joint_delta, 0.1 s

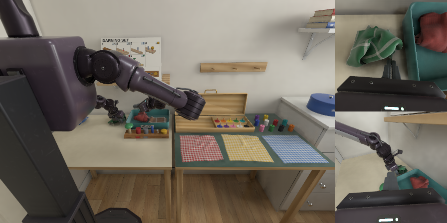R joints -7 63 -17 106 -31 24 33, 465 -184 1034, 43 84 -34, 90 -43 7, 0. L joints 38 4 -55 50 -28 -45 69, 601 -17 829, 39 -14 -91, -17 -98 8, 2. Torso joints 876. Base. Camera -427 -432 1482, 88 4 -48, 3 -100 -2

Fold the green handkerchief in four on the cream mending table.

L491516511542482476511503 B500500500
